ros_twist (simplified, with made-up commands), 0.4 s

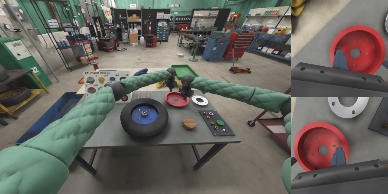R 794 -391 861, 14 -21 -97, -83 -56 0, 0. L 928 -299 861, 14 -21 -97, -82 -57 0, 0. Base. Camera 150 -10 1425, 77 -3 -63, -5 -100 0

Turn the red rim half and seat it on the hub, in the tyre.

right_twist: {linear: {x: 0.000, y: 0.002, z: -0.108}, angular: {x: 0.00, y: 0.00, z: 0.00}}
right_gripper: {position: 0.001}
left_twist: {linear: {x: -0.002, y: 0.000, z: -0.105}, angular: {x: 0.00, y: 0.00, z: 0.00}}
left_gripper: {position: 0.000}
cmd_vel: {linear: {x: 0.000, y: 0.000}, angular: {z: 0.000}}
